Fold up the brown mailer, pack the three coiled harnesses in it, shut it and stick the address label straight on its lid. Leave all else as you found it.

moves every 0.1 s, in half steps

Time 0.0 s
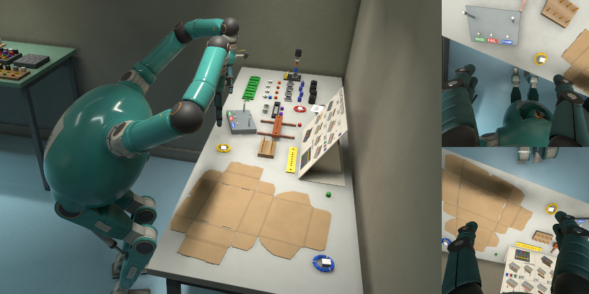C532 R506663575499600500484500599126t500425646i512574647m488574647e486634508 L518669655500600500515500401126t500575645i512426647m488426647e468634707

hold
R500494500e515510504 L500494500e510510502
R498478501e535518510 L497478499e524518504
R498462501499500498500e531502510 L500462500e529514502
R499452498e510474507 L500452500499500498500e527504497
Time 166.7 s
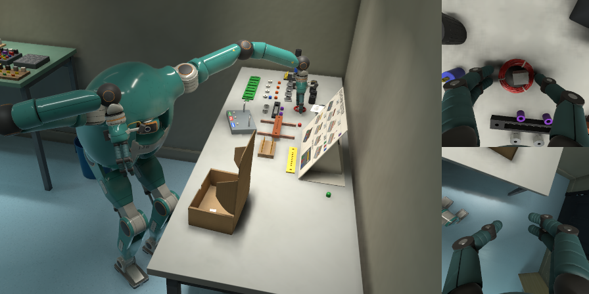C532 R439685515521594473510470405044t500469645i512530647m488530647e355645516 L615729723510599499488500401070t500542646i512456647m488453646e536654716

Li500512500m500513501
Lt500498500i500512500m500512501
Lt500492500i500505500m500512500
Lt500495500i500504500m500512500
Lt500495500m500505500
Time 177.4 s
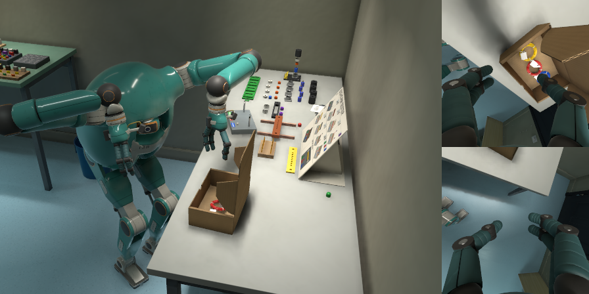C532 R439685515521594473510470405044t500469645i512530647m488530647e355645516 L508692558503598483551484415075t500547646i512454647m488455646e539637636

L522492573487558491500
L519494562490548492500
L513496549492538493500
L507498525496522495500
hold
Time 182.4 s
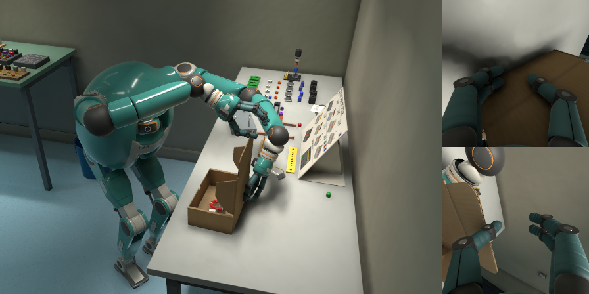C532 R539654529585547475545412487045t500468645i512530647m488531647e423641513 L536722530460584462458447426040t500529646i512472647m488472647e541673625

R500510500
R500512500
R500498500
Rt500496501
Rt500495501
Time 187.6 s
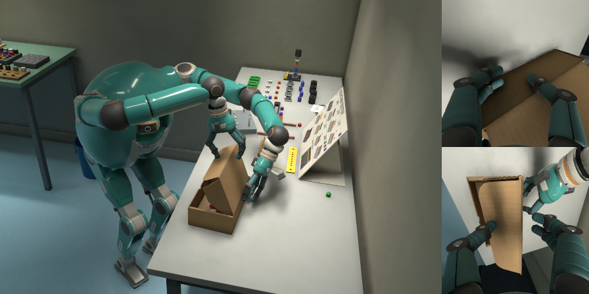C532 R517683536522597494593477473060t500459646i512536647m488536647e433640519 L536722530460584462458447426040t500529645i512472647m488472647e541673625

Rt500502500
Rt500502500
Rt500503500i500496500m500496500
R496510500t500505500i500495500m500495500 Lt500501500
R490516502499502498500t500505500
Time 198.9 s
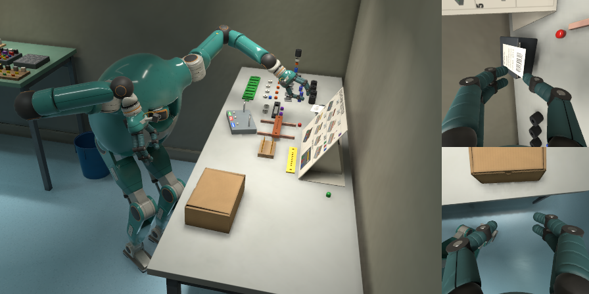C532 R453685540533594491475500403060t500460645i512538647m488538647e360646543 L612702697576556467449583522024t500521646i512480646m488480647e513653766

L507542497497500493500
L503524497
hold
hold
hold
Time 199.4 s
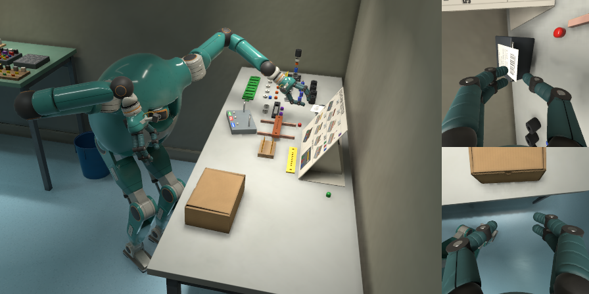C532 R453685540533594491475500403060t500460645i512538647m488538647e360646543 L613707697578553466452585521024t500521646i512480646m488480647e515655766

L505508498
L512518492
L519524489500502500500
L523526487
L523520487
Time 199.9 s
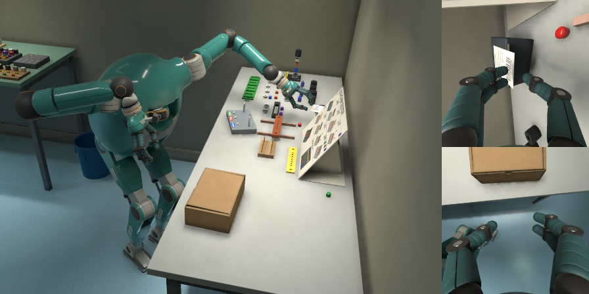C532 R453685540533594491475500403060t500460645i512538647m488538647e360646543 L617713694577553465452585522024t500521646i512480646m488480647e520656764

L523510487
L522504490
L520504491
L519502494
L515500493
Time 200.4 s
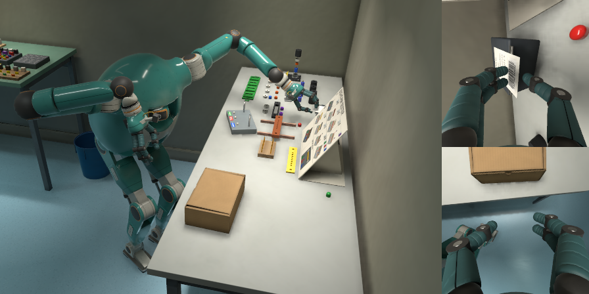C532 R453685540533594491475500403060t500460645i512538647m488538647e360646543 L623714692577553465452585522024t500521646i512480646m488480647e526656760

L507500497
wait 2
Lt500496500i500504500m500504500
Lt500495500i500505500m500505500
Lt500495500m500505500
Lt500495500i500505500m500505500
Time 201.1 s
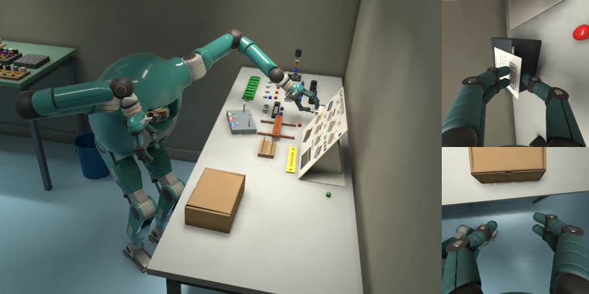C532 R453685540533594491475500403060t500460645i512538647m488538647e360646543 L623714691577553465452585522015t500517646i512484646m488484647e526655759

Lt500495500i500505500m500505500
Lt500495500i500505500m500505500
Lt500495500i500505500m500505500
Lt500495500i500505500m500505500
Lt500495500i500505500m500505500
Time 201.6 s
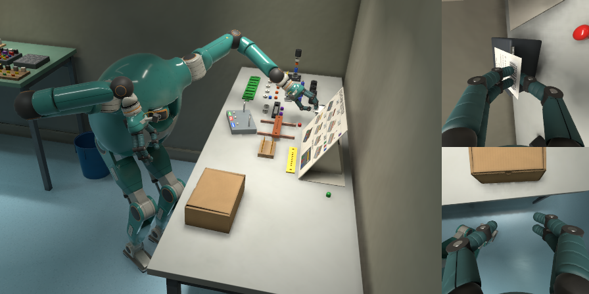C532 R453685540533594491475500403060t500460645i512538647m488538647e360646543 L623714691577553465452585522003t500510646i512490647m488490647e526655759

Lt500496499i500503499m500503499
Lt500488493i500509495m500510495
Lt500481489i500516492m500516492
Lt500480488i500518491m500518491
L500502500t500481489i500518491m500518491
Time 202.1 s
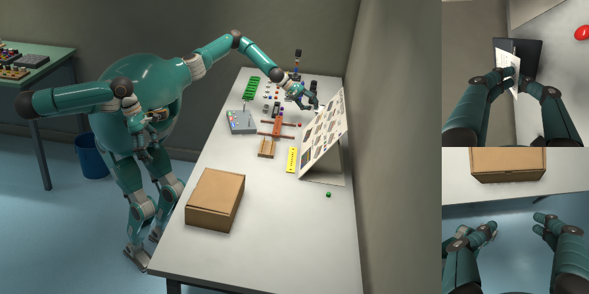C532 R453685540533594491475500403060t500460645i512538647m488538647e360646543 L623713691578552465452585522000t500506644i512492646m488492646e526655759

L500502500
Lm500518491
L498504501
L498502501
hold
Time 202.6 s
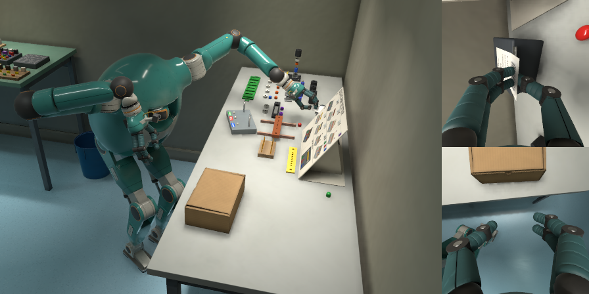C532 R453685540533594491475500403060t500460645i512538647m488538647e360646543 L623713691578552465452585522000t500505644i512492646m488492646e526655759

hold
L498502501
L500496500
L502490499
L504482498t500484491m500518491
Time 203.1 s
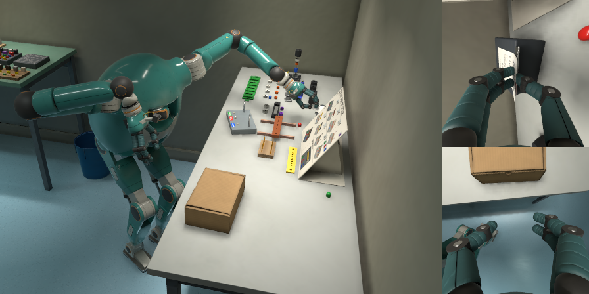C532 R453685540533594491475500403060t500460645i512538647m488538647e360646543 L624712691578553465452585522000t500505643i512492646m488492646e526655759

L504474498
L504466498e496496502
L502458499e492498506
L498444501e488496508
L491434504e480496514
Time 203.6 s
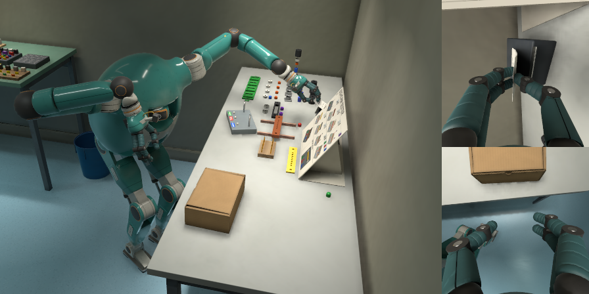C532 R453685540533594491475500403060t500460645i512538647m488538647e360646543 L624701691577553465452585522000t500504643i512493646m488493646e525653760

L478428510e470500520
L467426515
L465436516
L471452513
L484476507
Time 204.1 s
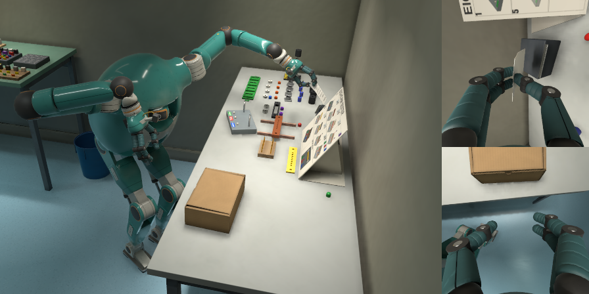C532 R453685540533594491475500403060t500460645i512538647m488538647e360646543 L617684694577553465452585522000t500504643i512493646m488493646e516653765

hold
L500500500
hold
hold
B500498501
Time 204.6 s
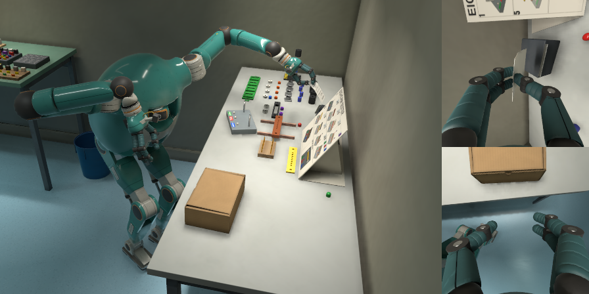C532 R453685540533594491475500403060t500460645i512538647m488538647e360646543 L616683694577553465452585522000t500504643i512493646m488493646e515653766

B501495502
B501491503
B501488504
Lt500485493i500518491m500518491 B502485506
B502482508
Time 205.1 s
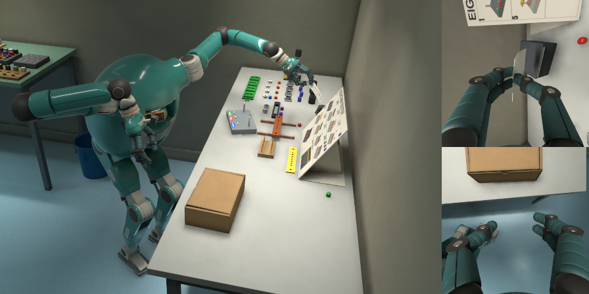C532 R452685536533594492476500403060t500460645i512538647m488538647e359646538 L613683693578553466452585521000t500504643i512493646m488493646e511653763

B503479509
B503476509
B503473510
B503471512
B504468513
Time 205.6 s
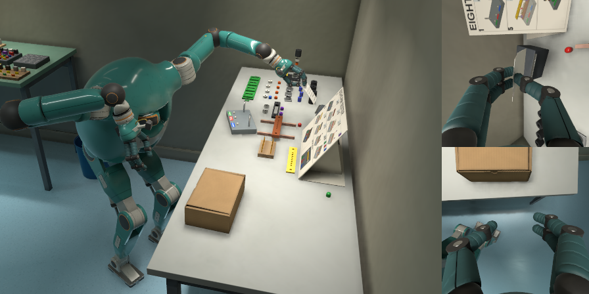C532 R449685526534594493480500402060t500460645i512538647m488538647e356646524 L604683689579553469451585519000t500504644i512493646m488493646e500653755

B505466513
B505465514
B505464515
B504463515
B504462515
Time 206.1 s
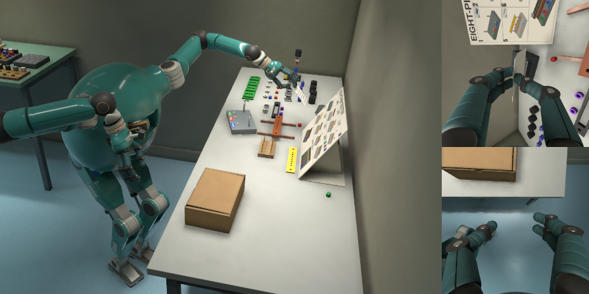C532 R446685512534594495485500401060t500460645i512538647m488538647e353646505 L592683683581553473450585516000t500504644i512493646m488493646e484653743

B505461515
B505461516
B505461516
B505461515
B505462515
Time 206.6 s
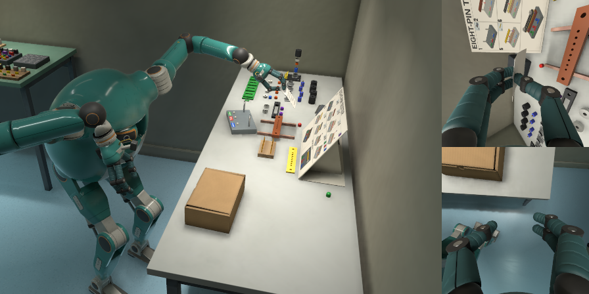C532 R443685497534594497490500400060t500460645i512538647m488538647e351646483 L580683676582553478449585514000t500504644i512493646m488493646e468653729

B505463515
B505464514
B504466513
B504468513
B504470512
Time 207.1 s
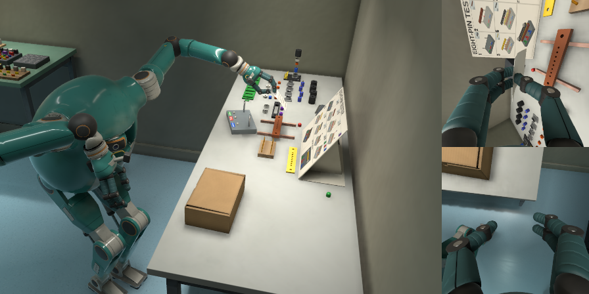C532 R441685481534594499496500400060t500460645i512538647m488538647e350646464 L567683667583553482448585511000t500504644i512493646m488493646e454653715

Lt500486493i500519490m500519490 B503472511
B503475510
B503478509
B502481508
L503502501 B502484506
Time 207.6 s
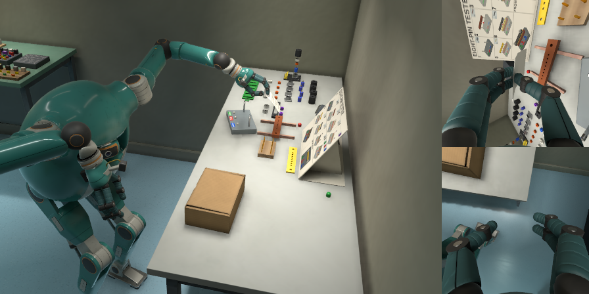C532 R441685471534594500500500400060t500460645i512538647m488538647e350646451 L560683662584553486448585509000t500505644i512493646m488493646e444653705

B502488505
B501491504
B500494503
hold
hold
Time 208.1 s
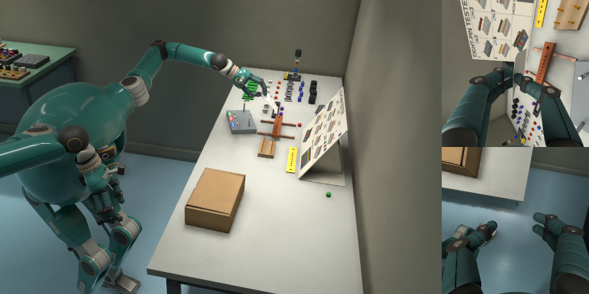C532 R440685468535594500501500400060t500460645i512538647m488538647e350646446 L557683660584553487448585508000t500505644i512493646m488493646e441653702

hold
hold
hold
R523504512503502503500t500503501i500496500m500496500 L489500472
R549508526507504506500t500512501i500488500m500488500 L481502443
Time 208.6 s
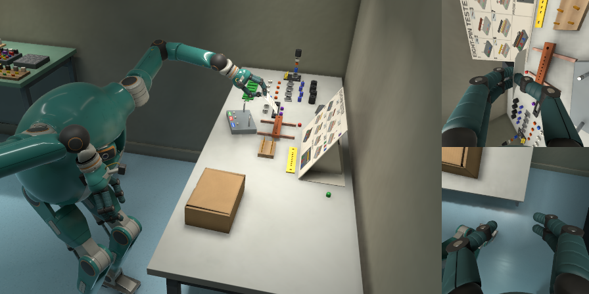C532 R442685469534594501501501400059t500461645i512537647m488537647e352646446 L556683658584553487448585508000t500505644i512493646m488493646e441653702

R575512539509506509500i500488500m500488500 L473504416500502500500
R589514545509508511500t500512500i500488500m500487500 L467502399e532500492
R594514547511508510500t500503499i500498499m500497499 L464502391499502498500e543504489
R595514549511508510500t500511497i500492498m500491498 L464502391499504498500
R595514549511508510500t500504500i500498500m500498500e617496521 L462504392
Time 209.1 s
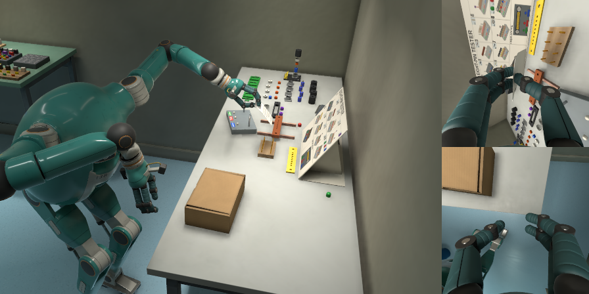C532 R462688480526596507494509401034t500473645i512525646m488524647e383645445 L548683634584552485449585509000t500505644i512493646m488493646e451652699

R594516547511508510500t500509498i500492499m500492499 L462504392500502500500
R594514547511508510500t500500501i500499501m500499501 L464502391498504501500
R592514548511508510500t500505499i500496499m500495499 L464502391500504504500
R592514548511508510500t500512496i500491497m500490497 L464502391501502508500
R593516546511508510500t500499501i500500501m500501500 L464502391503500507500
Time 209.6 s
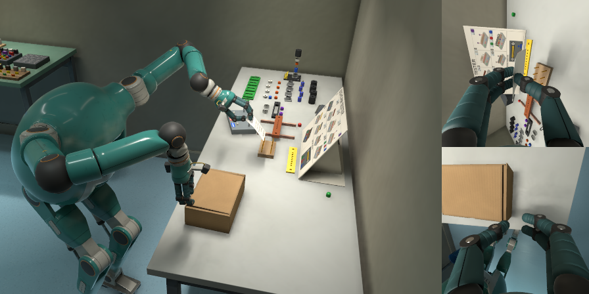C532 R490693495514598517484519403016t500484644i512517645m488516646e413646455 L537684602582555483446584511000t500505644i512493646m488493646e473648685

R594516547511508510500t500495502 L462504392501500502500e588478399
R591514546509508509500i500505502 L461504390500502496500e580480391
R577510540508508507500 L462502392499504492500e570484387
R560508530507506506500 L463506394497506493500e558490386
R533504514 L462504392495506494500e547490380
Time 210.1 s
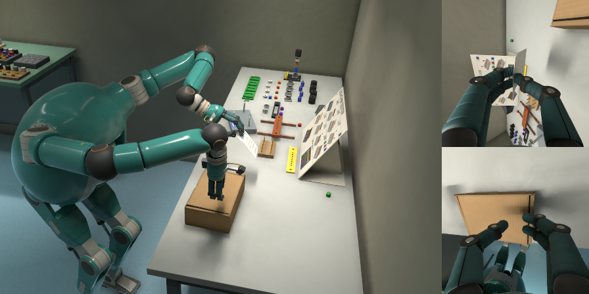C532 R511697506506597525476526406023t500479645i512520647m488519646e435650475 L527685573583552482449585512000t500505644i512493646m488493646e494643656

R511502504 L461504390
R499500498499502498500 L461502390500502500500t500487493m500519489
R499500498 L461502390500504500500
L462502392
L464504396499502498500
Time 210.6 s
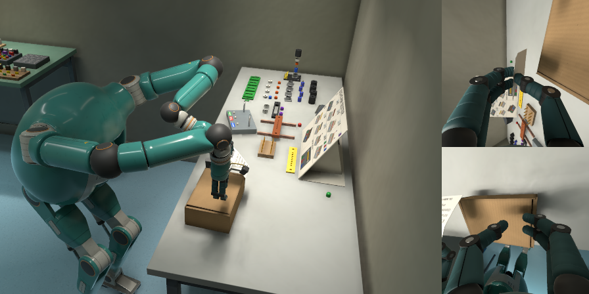C532 R513697507507597525475526407023t500479646i512520647m488519646e436651476 L516686543584551479451586512000t500505644i512493646m488494646e500642621

L468502411
L475502430500504500500
L487502462
hold
hold
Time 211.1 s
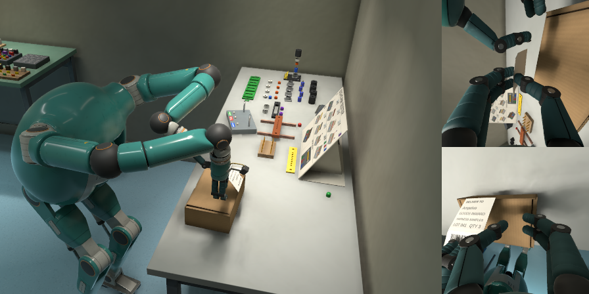C532 R513697507507597525475526407023t500479646i512520647m488519646e436651476 L511687528584550478452587513000t500505644i512493646m488494646e498643605

L501500502
hold
hold
L496512502
L490524502e499502494
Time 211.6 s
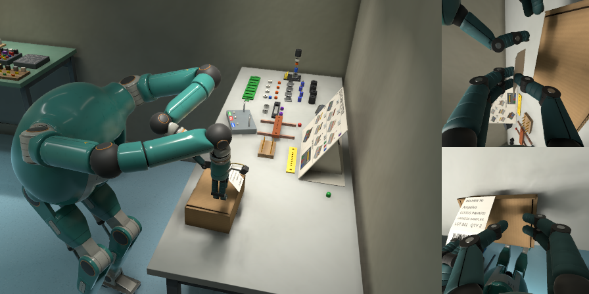C532 R513697507507597525475526407023t500479646i512520647m488519646e436651476 L510688529583550477451586513000t500505644i512493646m488494646e498644606

L485530505e500508491
L480528505e499508487
L476526506e496498486
L476522506e492484486
L478520505502500504500
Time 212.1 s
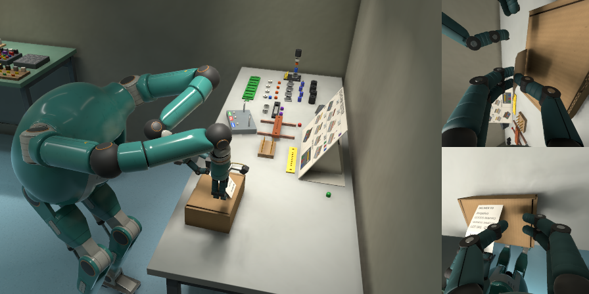C532 R513697507507597525475526407023t500479646i512520647m488519646e436650476 L505695530583550477452586513000t500505644i512493646m488494646e497643602

R500502504 L478522505503500507500
R503506521 L480524505502500510500
R504512542 L482524504502500510500
R504516562 L485526505503500512500t500487494i500519489
R503520575 L488526503504500514500
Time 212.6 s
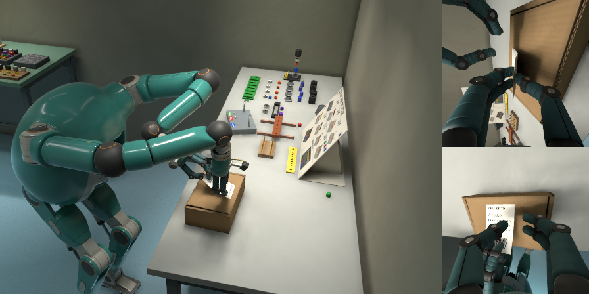C532 R513700517507597525475526407023t500479646i512520647m488519646e438651479 L500702531578559479444581516000t500505644i512493646m488494646e498646601

R503524580 L493526503504500514500
R501528579 L493528503504500514500
R498534558 L496526502504500514500
R495540537e505508506 L498518501502500510500
R497536517e503510501 L499508498501500506500
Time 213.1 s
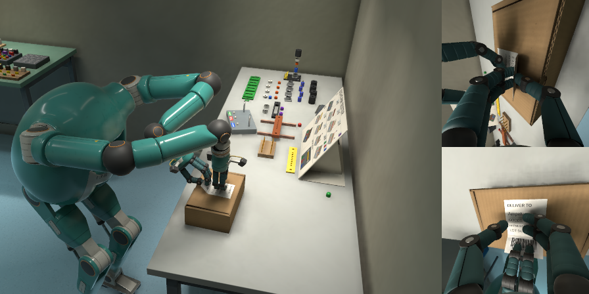C532 R513709533507597524475525407023t500479646i512520647m488519646e442654484 L498708532571567481435574518000t500505644i512493646m488494646e499649602

R498524505
R500518500 L500502500
R500516500m500501501
Rm500502501
Ri500502501m500503502
Ri500503501m500504502
Ri500504502
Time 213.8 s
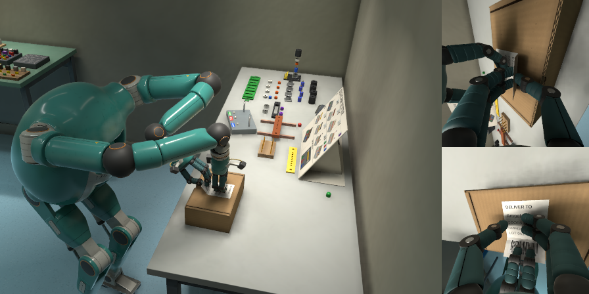C532 R513711533507597524475525407021t500479646i512518646m488517645e442655484 L498709532571568481434573518000t500505644i512493646m488494646e499649602

Rm500505503
Ri500505502m500506503 Lt500490495i500515492m500514492
R500514500m500506503 Lt500497499i500505498m500505498
R502518499i500505502m500507503 L498498501500498500500t500501500i500499500m500499500
R502520499i500506502 L498496501t500502500i500498500m500498500
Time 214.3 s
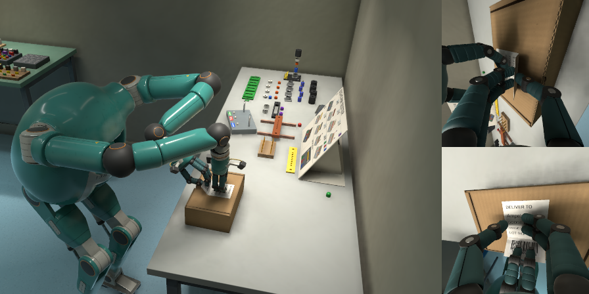C532 R513711533507597524475525407022t500479646i512518646m488517646e442655484 L498709532571568482434573517000t500508645i512493646m488493646e499649602

R502522499m500508503 Lt500502499i500496500m500496500
L500494500t500503499i500495500m500495500
Ri500507503m500509503 L500494500t500508499i500491500m500491500
Ri500508503m500510503 L497494499t500509499i500492501m500492501
L494494501t500507499
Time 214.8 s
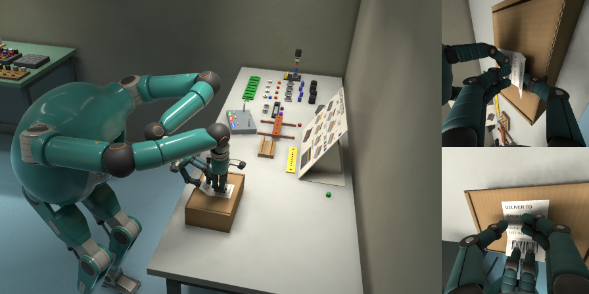C532 R513711533507597524475525407021t500479646i512518646m488517646e442656484 L498708532571568482434574517019t500521646i512484646m488485646e499649602

Ri500509503m500511503 L490496502t500504499
Rm500511504 L482496504m500498500
Ri500510504m500512504 L474494505t500499499
L468494506
R502522495i500511504m500513504 L463492506t500497498e489476485
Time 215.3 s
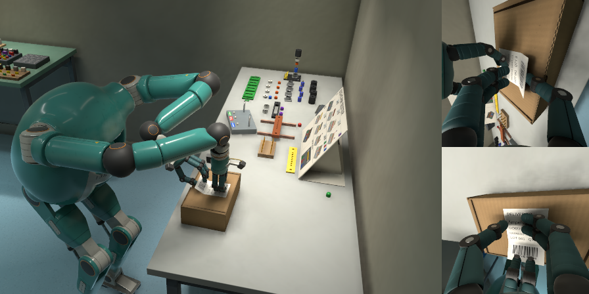C532 R512711533507597525475525407022t500479646i512518646m488518646e442655484 L494707533572567482435574517024t500524646i512483647m488482646e498648600

L461492507t500496498e480460480
Ri500512504m500514504 L464492508t500495498
Ri500513504 L470492507t500494498
Rm500515505 L482494504
Rm500516505 Lt500494498
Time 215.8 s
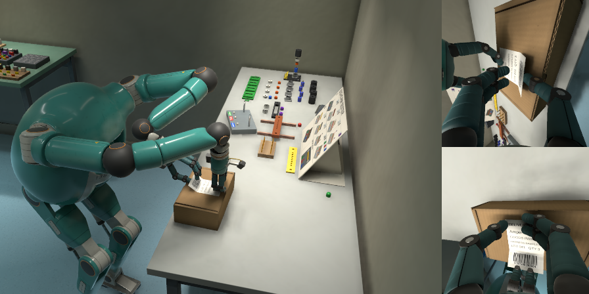C532 R512711533506597525474525407022t500479646i512519646m488518646e442655484 L488706535572567482435574517021t500521646i512483647m488482646e495643597

Ri500513503
Rm500517505
Ri500513503 Lt500496498
Ri500513503m500517505 Lt500496498
Ri500513503
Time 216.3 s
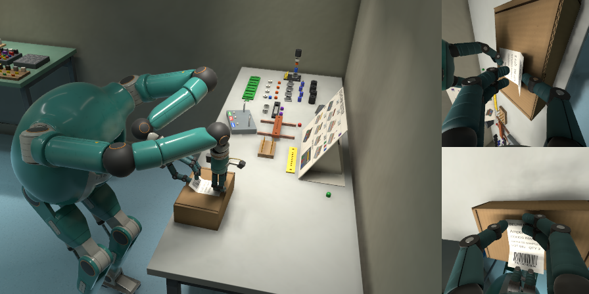C532 R512711534506597525475526407023t500479646i512519647m488518646e442655484 L488706535571568482435574517020t500519645i512483647m488482646e495643597

Rm500518505
Ri500513503
Rm500518505
R503520492t500493500i500521502m500527503 Lt500497499
R503510492t500484500i500532500m500538501
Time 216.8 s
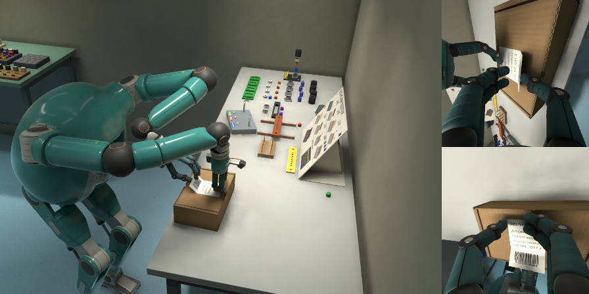C532 R513710533507597524475525407031t500476646i512525647m488524647e442655484 L487705535571568482434574517017t500516644i512483647m488482646e495643597

R499498492503500501500t500477500i500539498m500543499 Lt500501501
R495486489503504501500t500480500i500540495m500547494 Lt500503501
R487482486508514503500i500530494m500537493 Lt500503501
R472486482514530507500i500500499m500523493
R461490478518540510500i500484502m500489501
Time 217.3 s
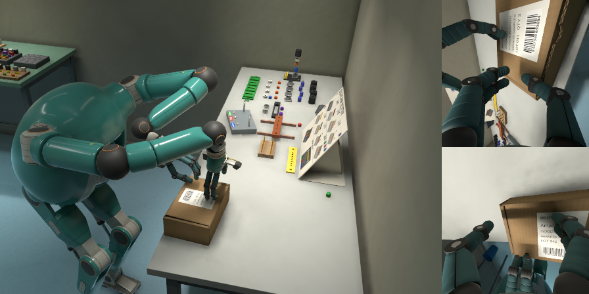C532 R508706530507595530459530414098t500454646i512563644m488574641e439654479 L487705535571568482434573517019t500519645i512483647m488482646e495643597

R459494477518542510500i500480504m500476505
R460496479518544510500i500487502m500474505
R460498479518544511500e452492447
R460498479518542511500t500501500e451494450
R460496479518542511500t500501500
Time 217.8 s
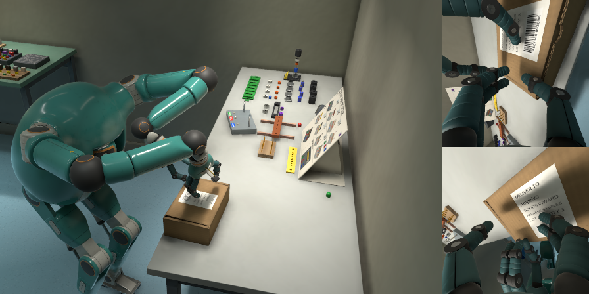C532 R497705524513591540426536443077t500453646i512547647m488547647e426653464 L487705535571568482434573517019t500519645i512483647m488482646e495642597

R460498479518544511500t500500499
R460498479518544511500t500499500m500499500
R459498481518542511500t500499500
R459498481518542511500
R463504486518540510500
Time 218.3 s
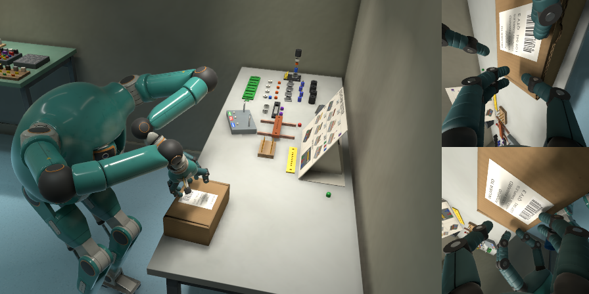C532 R488704520521586547408534479077t500453646i512547647m488546647e411652452 L487705535571568482434573517019t500519645i512483647m488482646e495642597

R470512501518536510500
R478518514519532509500
R487524525519526507500
R495528528515518504500
R502528528510510502500e508504503
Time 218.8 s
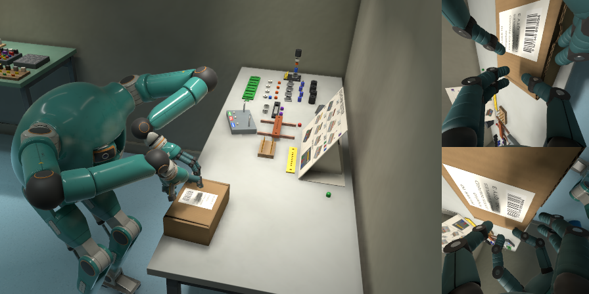C532 R483710524529579554405528511077t500453646i512547647m488546647e405655449 L487705535571568482434573517019t500519645i512483647m488482646e495642597

R504528523505506502500
R505524515
R506522508
R505522502
R504520498
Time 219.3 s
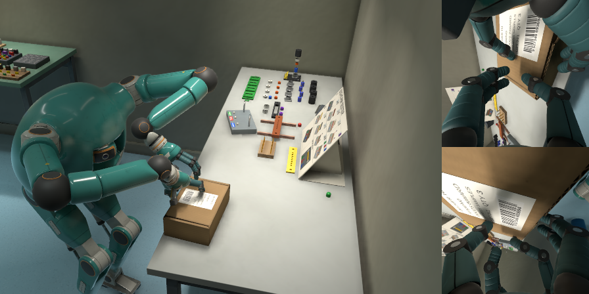C532 R484715527530578554405527513077t500452646i512547647m488546647e408656450 L487705535571568482434573517019t500519645i512483647m488482646e495643597

R501516497
R499516498
Rt500503500
Rt500504500
Rt500505500
hold
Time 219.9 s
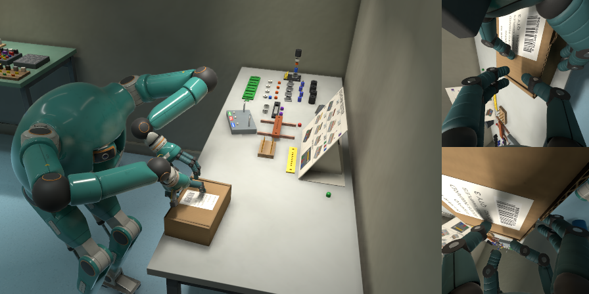C532 R484717527532578554405529513079t500450645i512547647m488546647e408657450 L487705535571568482434573517019t500519645i512483647m488482646e495643597

R497504499t500506500 L498496505t500508500i500492500m500492500e497488503
R498496501500504504500 L495486513t500516500i500483500m500484500e491468509
R494486501500506504500t500507501 L493476527t500523500i500476500m500477500e489456520
R487476500500508504500 L494472545499498503500t500519500m500481500
R475476494501506502500t500502501 L500470559496496506500
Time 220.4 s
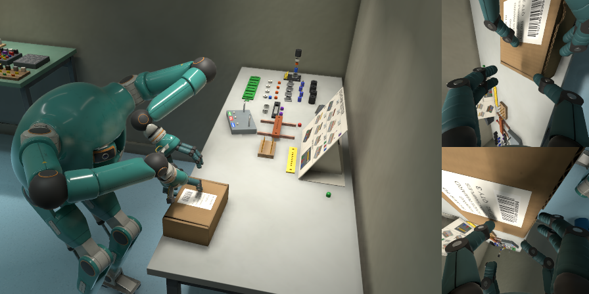C532 R482713527533578553405527518073t500456646i512547647m488546647e406655449 L486700542570569482433573516064t500541645i512460647m488460647e494635602

R461488482t500498500 L510476570495492509500
R451500474t500497500 L518480578500486513500
R453508473t500497499 L520482579505482520500
R464512479 L520480579506480524500i500499500
R482520490 L520482579507482525500e493492600
